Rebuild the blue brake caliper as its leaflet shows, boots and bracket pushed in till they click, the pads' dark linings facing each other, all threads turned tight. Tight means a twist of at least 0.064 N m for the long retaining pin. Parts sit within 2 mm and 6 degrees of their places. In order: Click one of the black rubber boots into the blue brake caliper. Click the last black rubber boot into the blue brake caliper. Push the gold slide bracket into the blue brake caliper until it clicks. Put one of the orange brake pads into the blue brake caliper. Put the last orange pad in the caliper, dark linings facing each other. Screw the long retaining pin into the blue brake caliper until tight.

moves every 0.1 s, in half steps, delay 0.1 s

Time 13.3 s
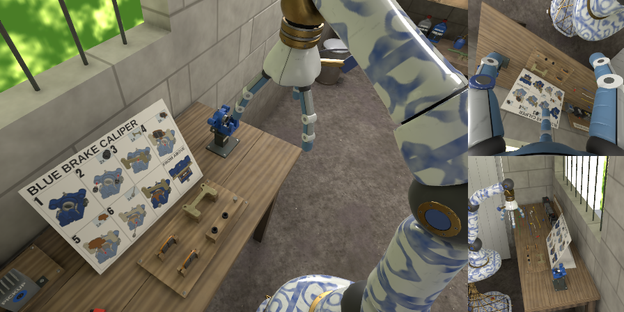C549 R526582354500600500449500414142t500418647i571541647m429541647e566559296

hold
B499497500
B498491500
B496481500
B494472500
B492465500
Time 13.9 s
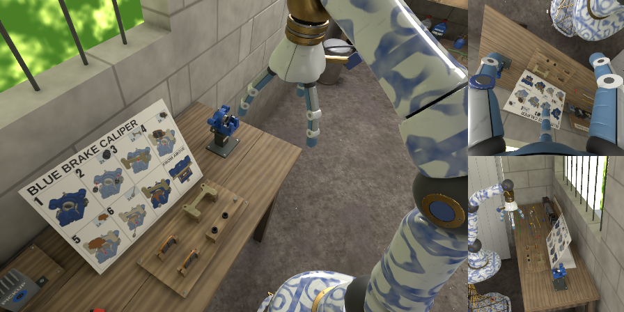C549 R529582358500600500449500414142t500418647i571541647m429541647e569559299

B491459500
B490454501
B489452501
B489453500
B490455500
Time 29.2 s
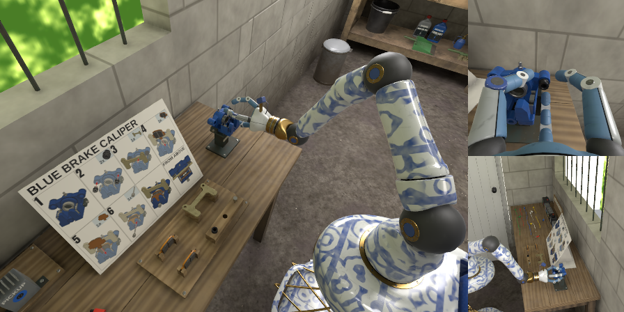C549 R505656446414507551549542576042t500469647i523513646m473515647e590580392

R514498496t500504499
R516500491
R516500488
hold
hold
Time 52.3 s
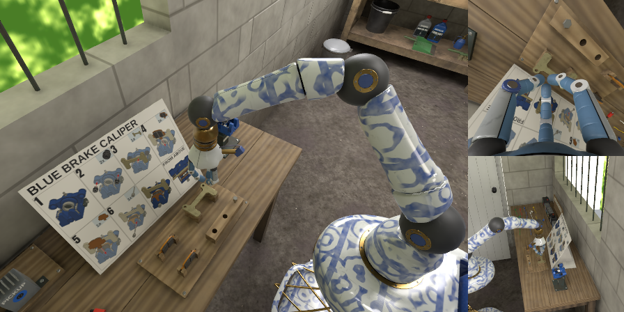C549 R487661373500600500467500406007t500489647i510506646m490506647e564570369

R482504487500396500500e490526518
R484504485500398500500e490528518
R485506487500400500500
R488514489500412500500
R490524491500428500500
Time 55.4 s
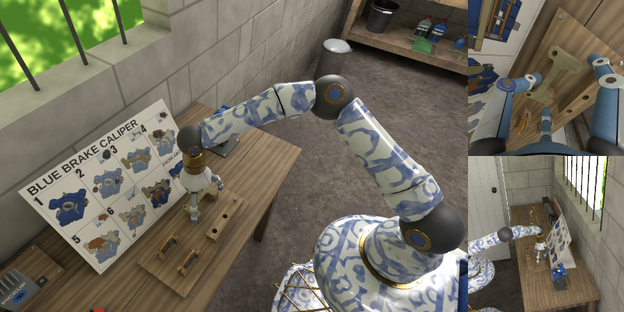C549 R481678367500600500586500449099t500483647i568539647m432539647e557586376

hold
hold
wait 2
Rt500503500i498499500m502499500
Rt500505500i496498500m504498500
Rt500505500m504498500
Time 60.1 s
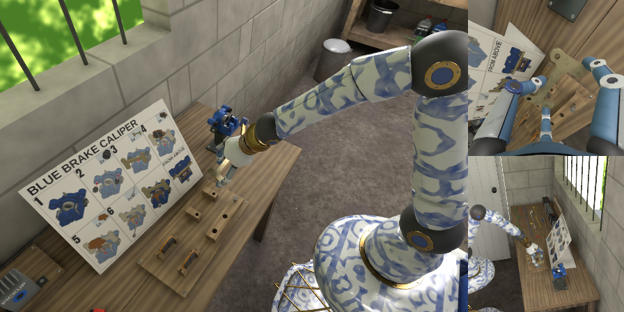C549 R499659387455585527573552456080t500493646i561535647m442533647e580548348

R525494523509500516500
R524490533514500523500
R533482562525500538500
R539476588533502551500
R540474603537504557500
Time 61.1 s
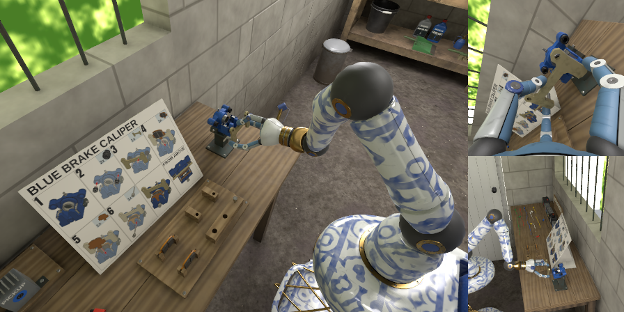C549 R513650422416519551516598491080t500493646i561536647m442534647e556566354

R491496525506500511500t499507496
R491498510t499507496i479491502
Rt499507496
R497498500t499507497
Rt499507497
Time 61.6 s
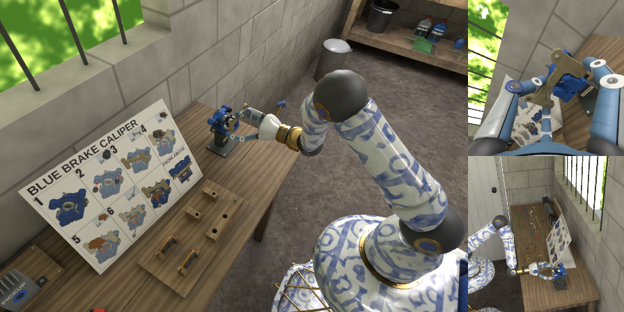C549 R511649429415507551506600497080t500493645i561536647m442534647e553573360

R500498500t499507497
R499498501501500501500t499507496m520492501
R495500503502500504500t499507496
R489500506503500505500t499507496
R485502508505500507500t499507496
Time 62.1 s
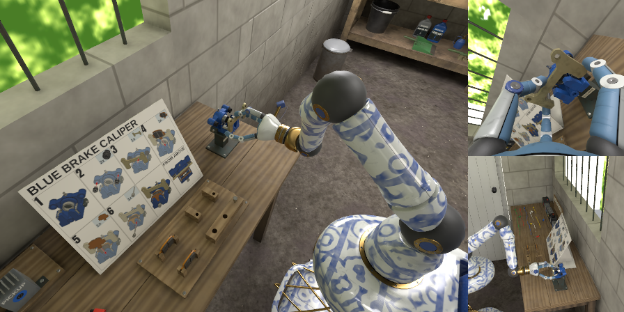C549 R510649429415505552504600498080t500493646i561536647m442534647e552573360

R482502508505502507500t499507497
R481500510503502505500t499507497
R484498509t499507497
R488498508t499507496
R492498503t499507496
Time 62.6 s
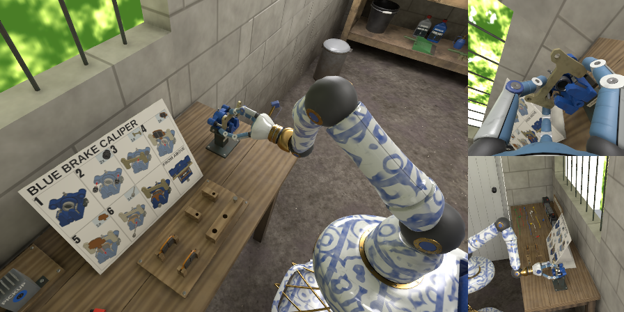C549 R505649432415500552500600500080t500493646i560536647m442534647e550577361

Rt499507496i480491502m521491501
Rt499506497
Rt499506497
Rt499506497
R499498501t499506497
R496498504t499506497
R492498506t499506497
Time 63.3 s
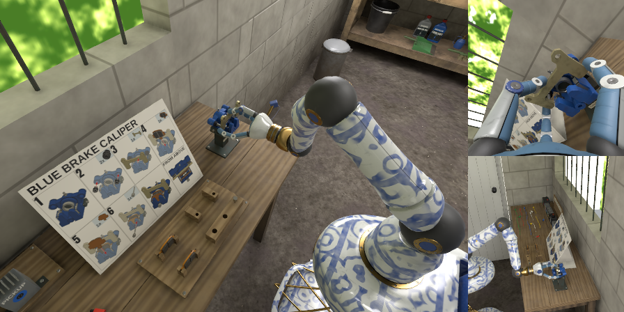C549 R504649432415500552500600500080t500494646i560536647m442535647e550577361

R489498506t499506497
R489498506t499506497
Rt499506497
Rt499506497
Rt499506497
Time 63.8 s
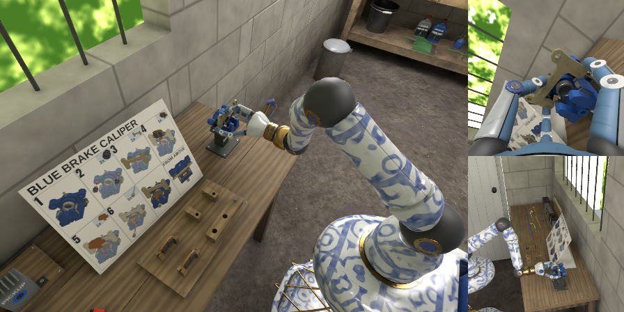C549 R502649434415500552500600500080t500494646i560536647m442535647e550578361

Rt499506497m521492501
R500500500t499504498i487494502m514495501
Rt500501500i497499501m503499501
Rt500499500i501500500m499500500
Rt500498500i501500500m499500500
Rt500497500i501500500m499500500
Rt500497500i502501500m498501500
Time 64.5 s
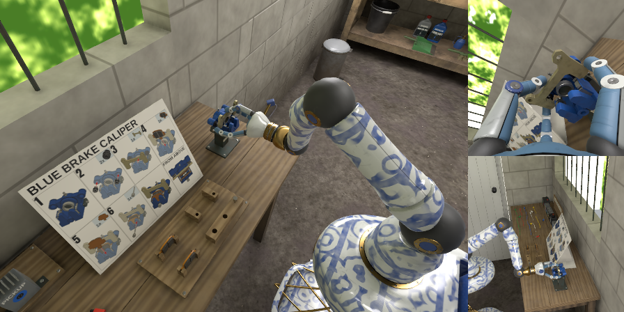C549 R502649434415500552500600500084t500493646i562537647m440536647e550578361

Rt500490500i506503500m494503500
Rt500479501i507504500m490505500
Rt500470501i505502500
Rt500466500
Rt500465500i501500500
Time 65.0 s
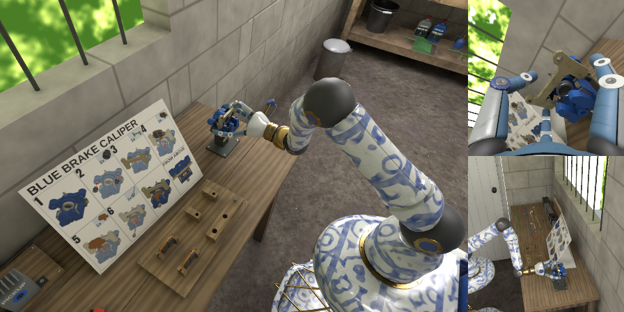C549 R502649434415500552500600500112t500470647i570541646m430541646e550578361

Rt500465499
Rt500475499
Rt500486499
hold
hold
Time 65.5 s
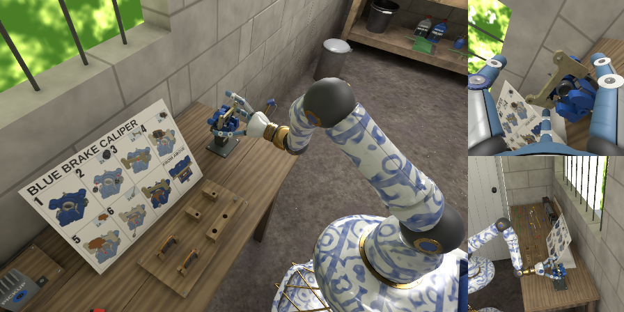C549 R502649434415500552500600500142t500423646i571542646m429541646e550578361

hold
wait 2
R505500497
R514500494
R519500490
R521502489500498500500
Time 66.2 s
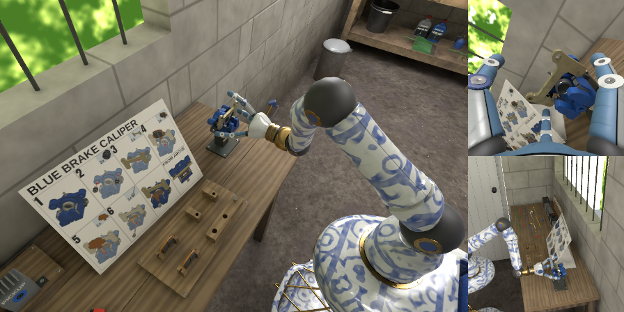C549 R504649433415500552500600500142t500422646i571542646m429541646e550578361

R518506489
R512504492
hold
hold
R500500500
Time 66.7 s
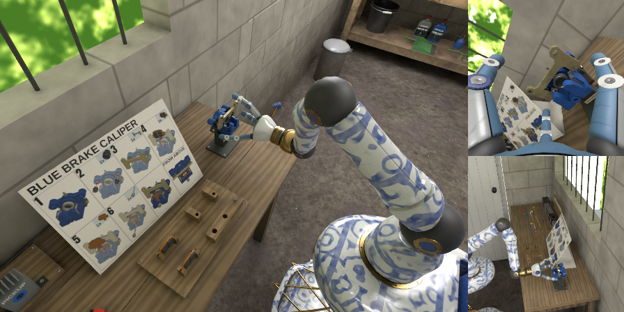C549 R507650431414500552500600500142t500422646i571542646m429541646e550578362

hold
Rt500510500i495497500m505497500
Rt500511500i488493503m512493503
Ri488492503m512493503
Rt500503500i487492502m512492502
Ri490494500m510494500
Ri491495499m508495499
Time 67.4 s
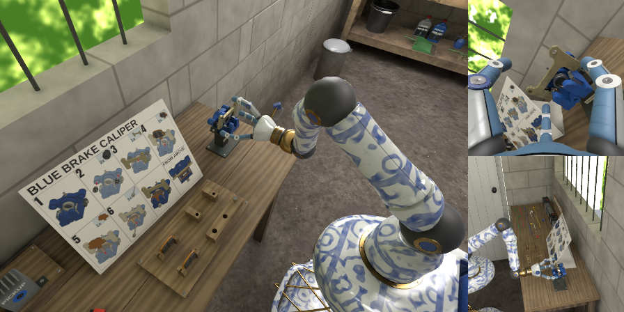C549 R507650431414500552500600500117t500433646i558533649m442533649e550578362

Ri492495498m508496498
Ri493496498m508496498
hold
hold
hold
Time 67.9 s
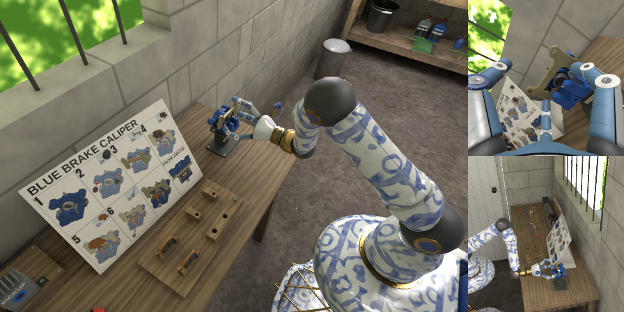C549 R507650431414500552500600500097t500433647i545526647m456526647e550578362

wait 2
R497500503
R493500505
R488500508
R485500508
R485500508
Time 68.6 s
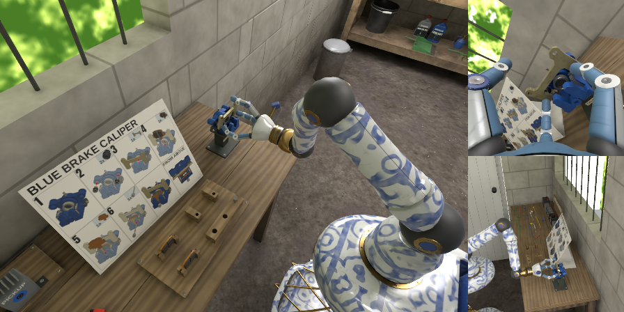C549 R506650432414500552500600500097t500433646i544526647m456526647e550578362

R485500508i499500500
R484500509i498500500
R484498509
R478500513m501500500
R474500514500500503500i499501501
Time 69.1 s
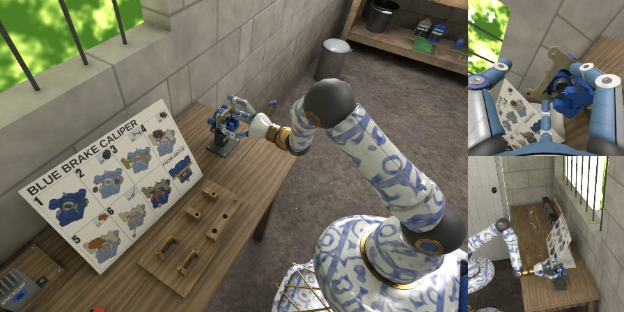C549 R504650433414501552501600500096t500433646i544525646m455525646e549579362

R473500516m503501501
R471500517i499503503m504502503
Ri500504504m506502504
hold
R470500516
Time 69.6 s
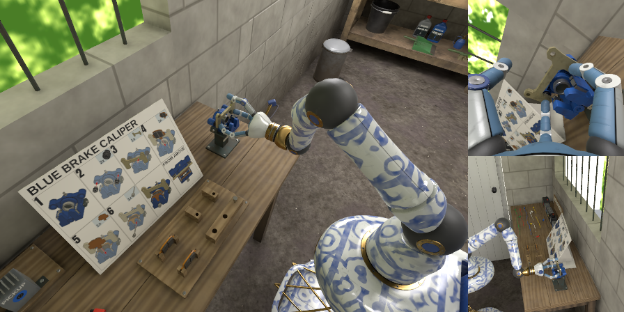C549 R504650433415502552502600498096t500433646i543524646m454525646e550578361

hold
Rt500499500i501501499m501500499
R473500516i500501500m501500500
R481500510
R496500499
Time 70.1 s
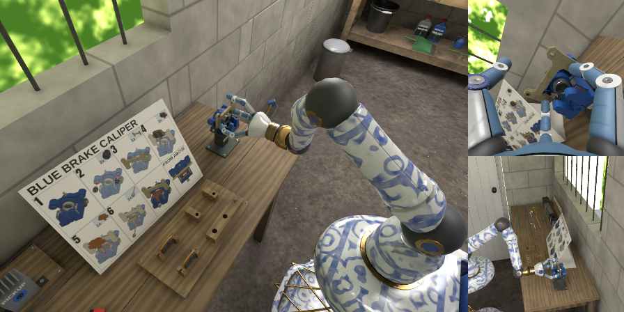C549 R503650433415503552502600498097t500432646i543524645m455525645e550578361

R513500488
R532500473500500500500e510488501
R546500455495500493500
R533502436487500478500
R511506419477500463500
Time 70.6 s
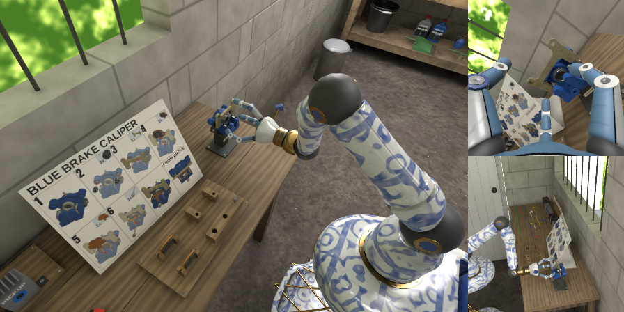C549 R510651426415506552505600496096t500432646i543525647m456525647e551575360

R488506403469500448500
R470510393461500438500
R460512389461500438500
R456510391466500442500
R448510397472500451500
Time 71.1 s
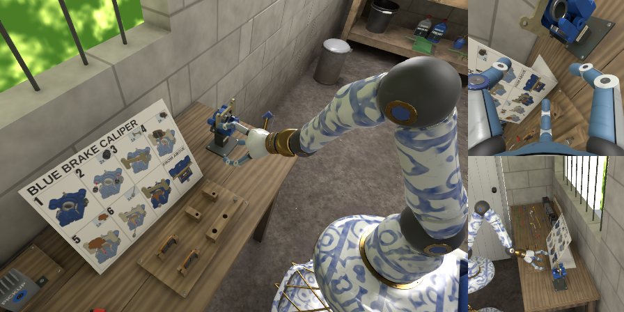C549 R504655399431559541550581469096t500432646i543525647m456525647e566551335

R442510400478500462500
R437512403483500468500
R434512403486500474500
R434512403486500477500
R435514402485498478500e463522515
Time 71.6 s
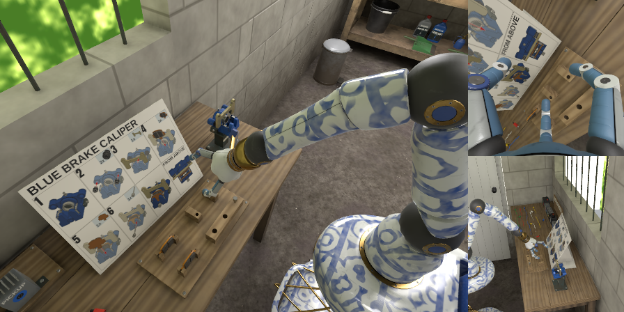C549 R488658371453584529572555457096t500432646i543525647m456525647e572548331

R434514403485498478500
R431512400485498478500
R432512402485500478500
R435514404486500480500
R443522417489498482500
